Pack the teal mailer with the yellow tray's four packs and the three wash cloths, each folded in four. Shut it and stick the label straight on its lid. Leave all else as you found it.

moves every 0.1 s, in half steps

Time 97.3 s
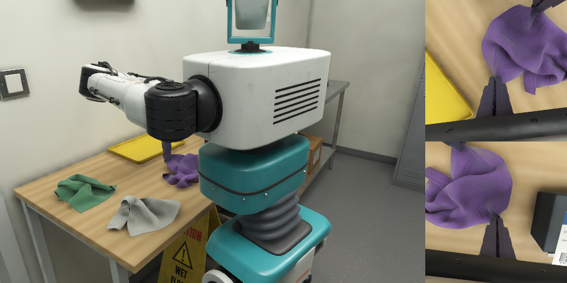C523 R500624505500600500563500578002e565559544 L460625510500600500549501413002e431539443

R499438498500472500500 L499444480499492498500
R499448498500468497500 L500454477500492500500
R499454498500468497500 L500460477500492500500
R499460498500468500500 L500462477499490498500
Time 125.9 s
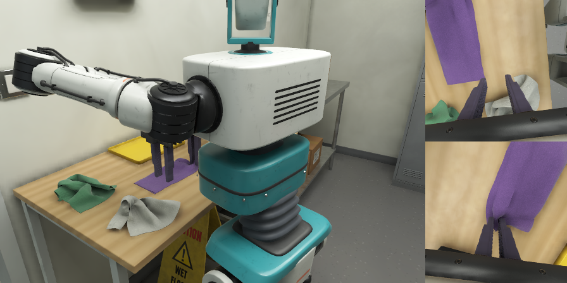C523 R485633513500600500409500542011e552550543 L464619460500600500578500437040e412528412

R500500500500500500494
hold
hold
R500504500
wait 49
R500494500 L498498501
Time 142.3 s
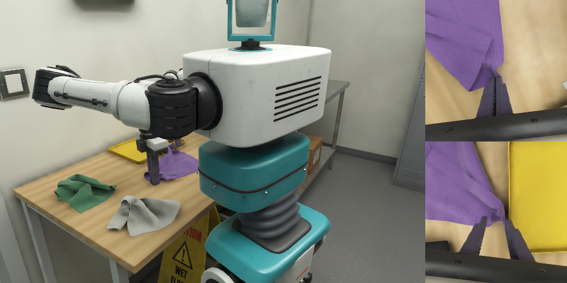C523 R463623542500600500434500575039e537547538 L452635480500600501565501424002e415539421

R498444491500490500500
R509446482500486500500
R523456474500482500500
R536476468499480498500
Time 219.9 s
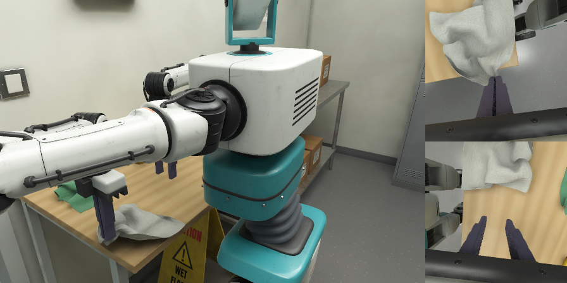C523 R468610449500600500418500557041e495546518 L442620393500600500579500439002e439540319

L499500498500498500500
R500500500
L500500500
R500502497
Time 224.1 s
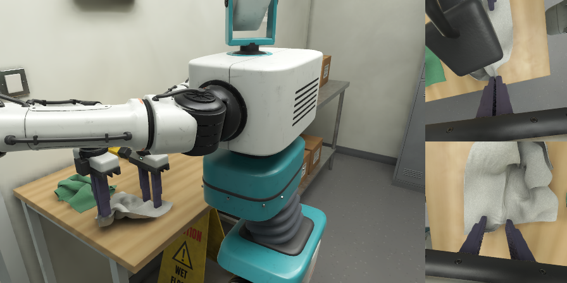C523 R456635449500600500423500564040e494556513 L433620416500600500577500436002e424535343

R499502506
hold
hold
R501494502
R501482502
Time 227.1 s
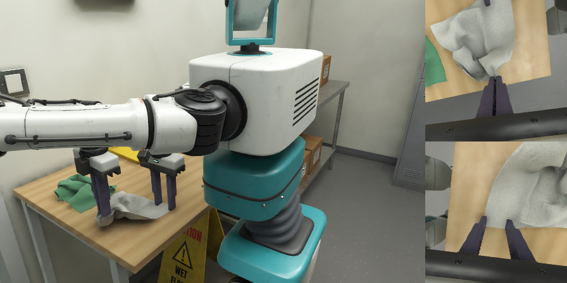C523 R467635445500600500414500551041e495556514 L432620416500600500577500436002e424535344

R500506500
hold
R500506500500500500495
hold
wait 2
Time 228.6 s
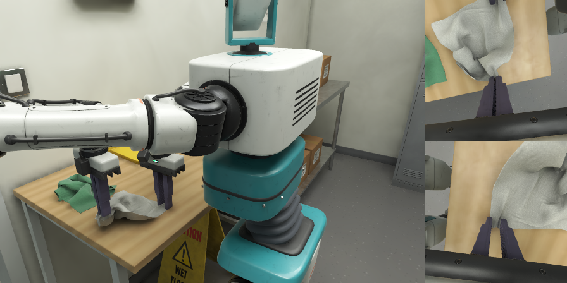C523 R466635445500600500414500551018e494556514 L432620416500600500577500436002e424535344

R501506502500502500500
hold
R501506502500500500494
hold
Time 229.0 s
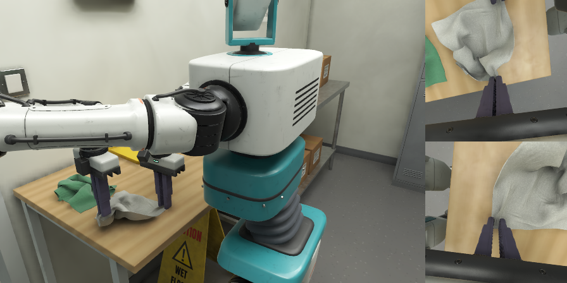C523 R466635445499600500414500551012e495556514 L432620416500600500577500436002e424535344

hold
hold
R501506502502500499496
hold
hold
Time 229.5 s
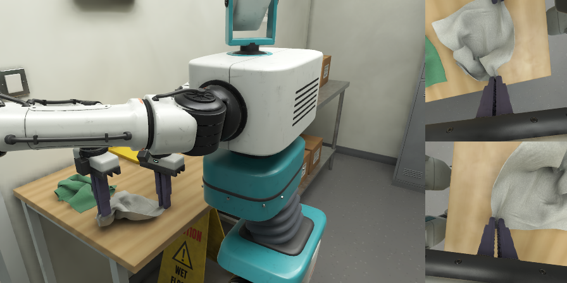C523 R466635445499600500414499551006e494556514 L432620416500600500577500436002e424535344

hold
R503506500499500498495
hold
hold
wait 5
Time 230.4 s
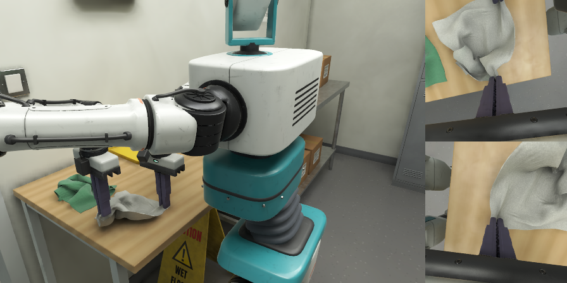C523 R466635445500600500414500551002e495556514 L432620416500600500577500436002e424535344

R504490502 L500492497
R505472503 L499484493
R502450506 L500474490
R505436506 L501466489
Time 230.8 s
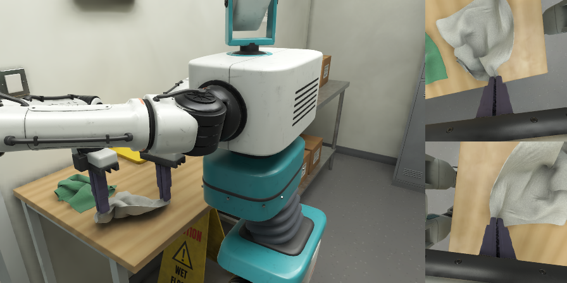C523 R467629446500600500414500551002e495553516 L432617415500600500577500437002e425534342

R506430511 L504460489
R508432514500502500500 L508458494
R513434516 L513456500
R516436520502502499500 L518452506
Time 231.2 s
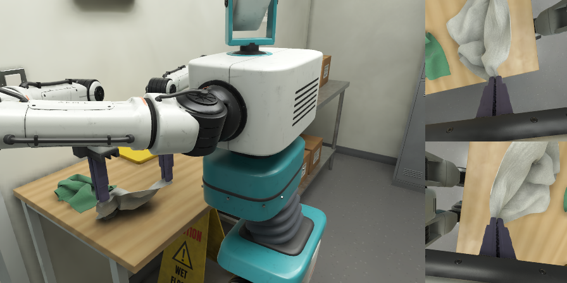C523 R469612449499600500414500552002e497546519 L435606413500600500577500437002e427531339

R518438526502502499500 L522450511500498500500e500470510
R521440529500504500500 L525450516500496500500
R524442530 L525454516
R523442532502502499500e524462524 L524460514499498498500
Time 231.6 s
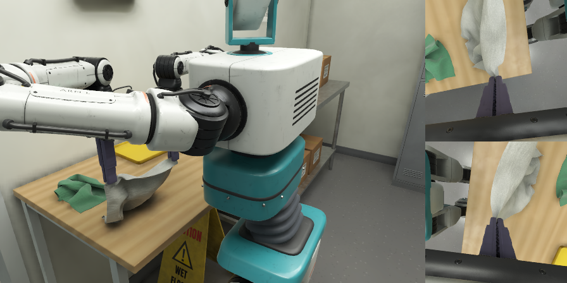C523 R474598456499600500416499553002e501538525 L440595416499600500578500438002e426525342

R522442531500504497500 L521462514
R524442530 L521462517500498500500
R526446533500504500500 L526456520500496500500
R527448537 L534452527e499460534
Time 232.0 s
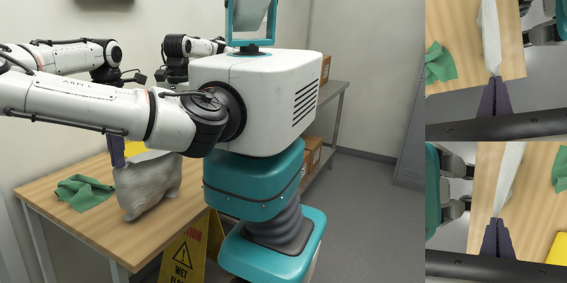C523 R479587462499600500417500556002e508531531 L444587420500600500579500439002e426520347

R531452542502502499500 L539452533
R535458546e549470532 L540458537500498500500
R536466548e562464535 L541466541502496499500
R537472550500502500500e564478536 L543472545
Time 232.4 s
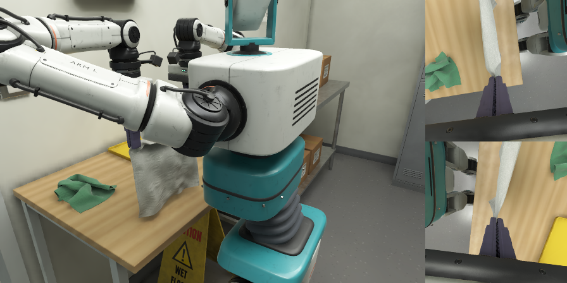C523 R487578472499600500417500556002e519525538 L453578428500600500581500441002e426511358

R541478551e563494534 L544476549
R541480554e565502533 L546480551500498500500
R541482554e567504529 L546482551
R543482553e574496525 L546484551502498499500
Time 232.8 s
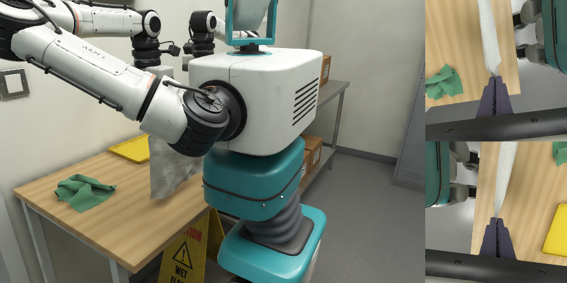C523 R497573485499600500418500557002e534525545 L465573440500600500581500442002e428504372

R541482554e580490520 L544482552502498499500
R540484553e577498516 L542482549500498500500
R534486542e557506511 L534486539500498500500
R524490530e539506507 L525492528
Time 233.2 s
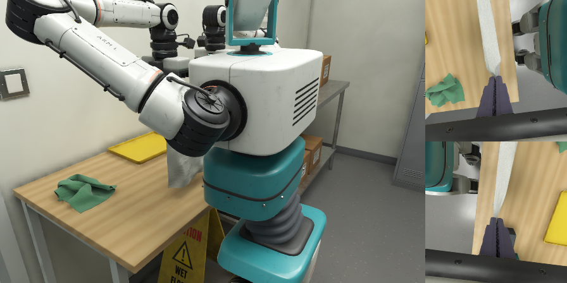C523 R505569495499600500418500557002e551525549 L474569449500600499582500443002e433499385

R510496515 L513496513
L503498503
R500500500
hold
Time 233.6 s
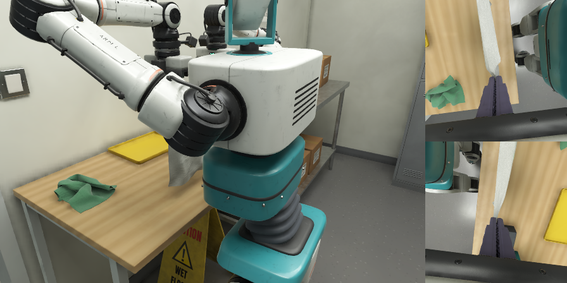C523 R506569496500600500418500557002e553525550 L474569450500600500582500443002e434499387

hold
hold
hold
hold
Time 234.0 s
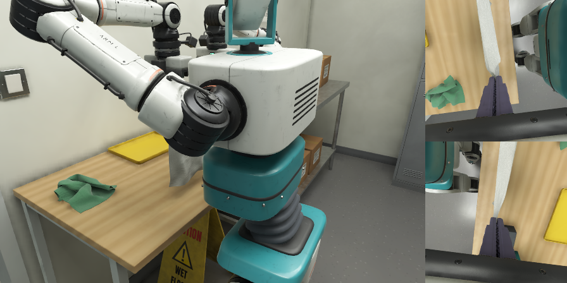C523 R506569496500600500418500557002e554525550 L474569450500600500582500443002e434499387

hold
R500502500 L500502500
R497510500 L498512501
R496524501 L496524501
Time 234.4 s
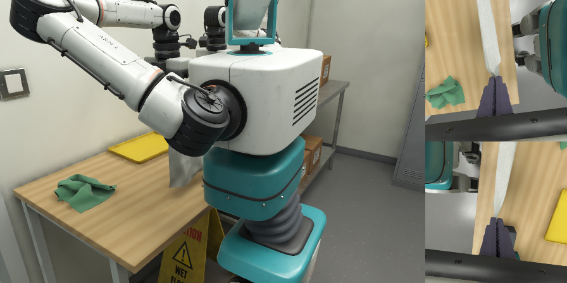C523 R506570496500600500418500557002e553525550 L474571450500600500582500443002e433499388

R494538502 L493538501
R490548503 L490548503
R483550508 L485550507
R477548513 L477548513e491520508
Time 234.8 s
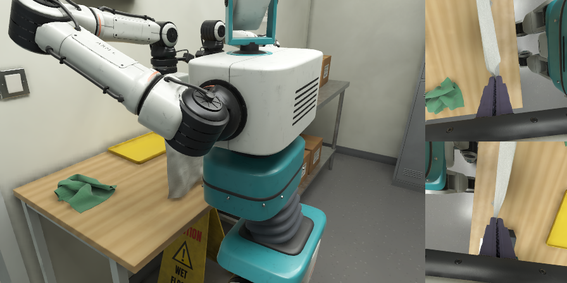C523 R504580497500600500418500557002e553530551 L472580451500600500582500443002e431504389

R471542518 L471542518e492518506
R469538522 L466536522
R466534522 L466536522
R465534523 L465536523
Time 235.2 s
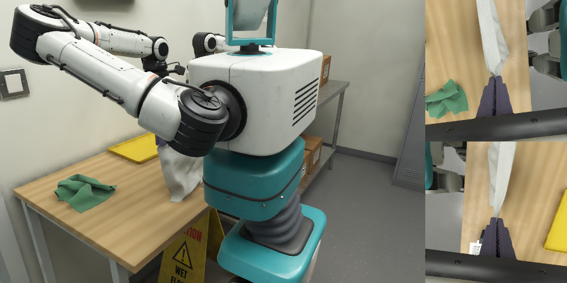C523 R496589502500600500418500557002e552535551 L464589456500600499582500443002e429509391

R465534523 L465534523
R466534525e492510499 L465532523
R464534526e488508497 L466534525
R463534524 L463534524
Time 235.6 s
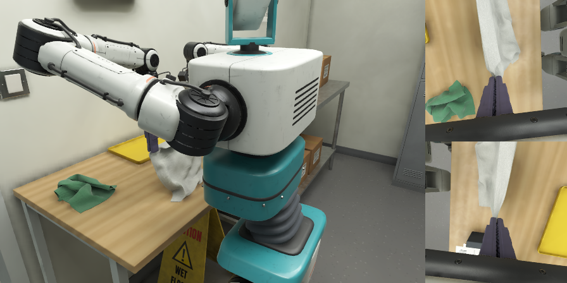C523 R488597508500600500418500557002e549538551 L457597462500600499582499443002e427514394

R465534523 L463534524
R465532523 L465534523
R466532525 L465534523e498518514
R466534525 L466532525
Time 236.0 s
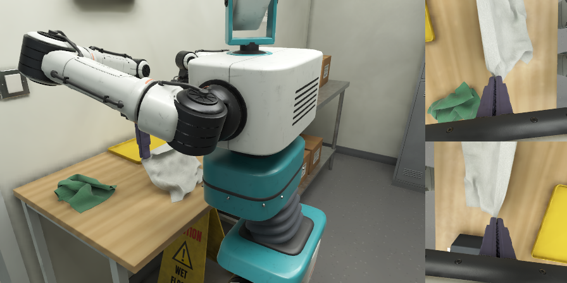C523 R480604513500600500418500557002e546541551 L449605467500600500582500443002e426519397

R463534524 L466534525
R465534523 L463534524
R465534523 L463534524
R465534523 L465534523
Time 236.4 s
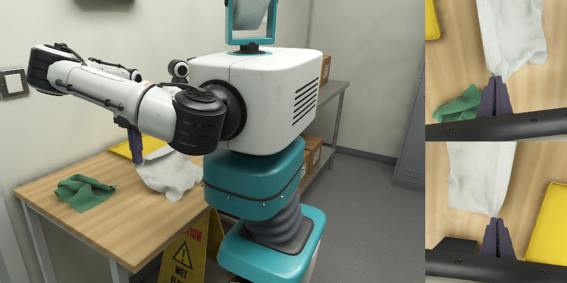C523 R473611518500600500418500557002e542545550 L442611472500600499582499443002e426525401

R465534523 L465534523
R463534524 L465534523
R463532524 L465532523e505522519
R466534525 L465532523e508520522
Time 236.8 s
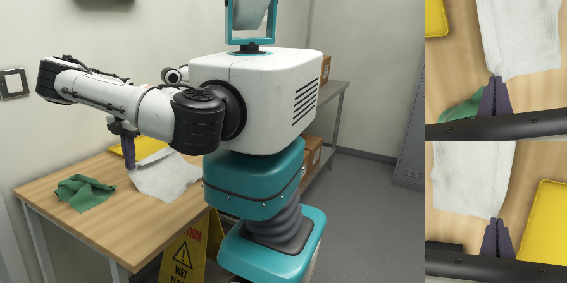C523 R465620524500600500418500557002e536548548 L433620478500600499582500443002e427531405

R466534525e474510490 L466534525
R465532523e474504490 L466534525
R471526518e477508490 L471526518
R482518512 L479518512
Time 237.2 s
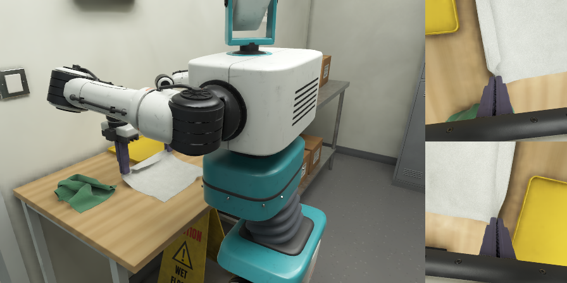C523 R458626528500600500418500557002e531550546 L426626483500600500582500443002e429537410

R491508508 L491508508
hold
L500500500
hold
hold
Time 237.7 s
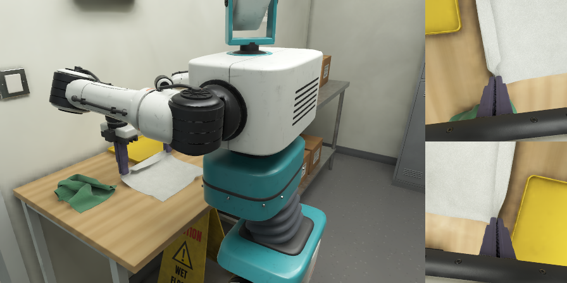C523 R457627529500600500418500557002e530551546 L426627483500600500582500443002e429538411

R503490497 L503490497
R506480495 L506478495
R512468493 L509466492
R515462490 L515460490
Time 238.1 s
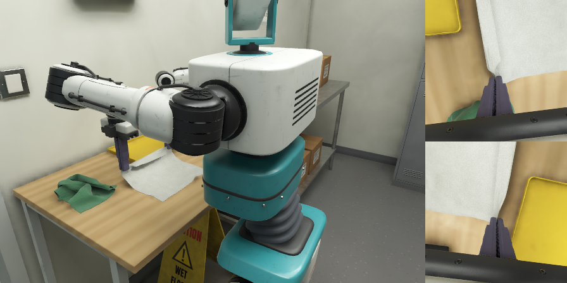C523 R459622528499600500418499557002e532549546 L427621482500600500582500443002e429535410

R518460488 L520458487
R520462484 L522460482
R526466482 L525464480
R529470479 L529470479e498468481
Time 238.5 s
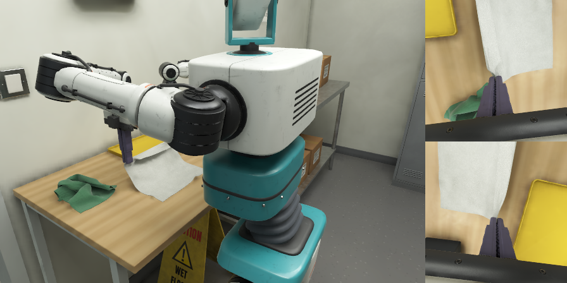C523 R464614524499600500418499557002e535546548 L433613478500600500582500443002e427530405

R531474478 L532474477e498472481
R535482477 L534480475e497480480
R536490474 L536488474e495486481
R537496473 L537496473e496486483
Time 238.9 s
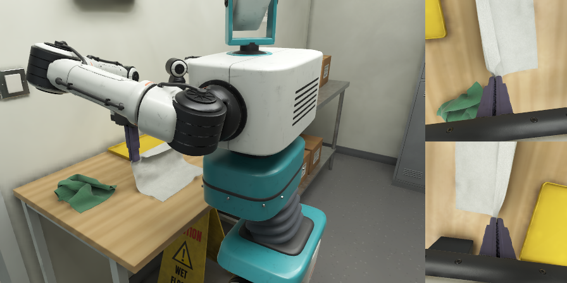C523 R471610518499600500418499557002e540545549 L440609472500600500582501443002e426525401

R538506474 L537506473
R538514474 L537514473
R534522475e515502503 L534522475
R529528479 L531530478
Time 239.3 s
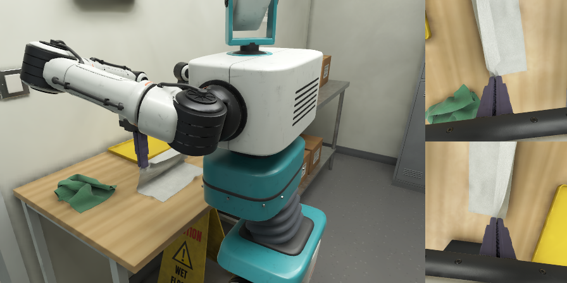C523 R479614513499600500418499557002e544545550 L448613467500600500582500443002e425524398

R526532482 L528534480
R525536483 L525536483
R522538485 L522540482
R520540487 L520542484
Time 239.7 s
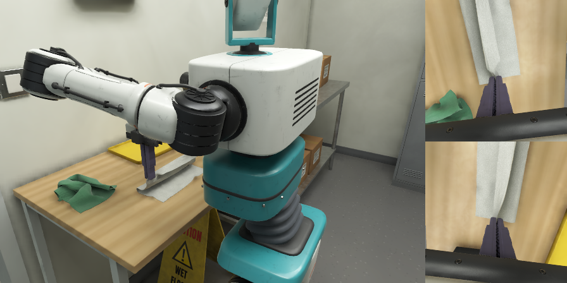C523 R485622509500600500418500557002e547548551 L453621463500600500582500443002e425527398

R516542487 L517544486e498514504
R514542492 L515542490e502516512
R511534494 L509534492e499514506
R508524494 L506526495
